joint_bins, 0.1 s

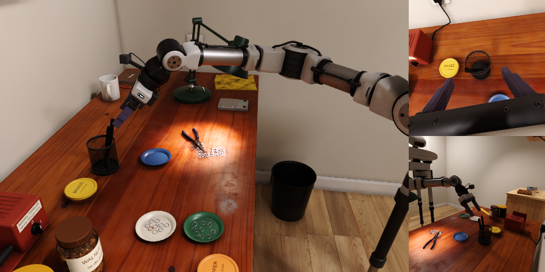R joints 51 91 -82 81 75 -59 23, 967 -83 188, 65 12 -75, 18 -98 0, 91. Torso joints 565. Camera 610 672 596, 14 -85 -51, -99 -16 0

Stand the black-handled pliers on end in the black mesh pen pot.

137 129 131 141 129 124 132 255 128
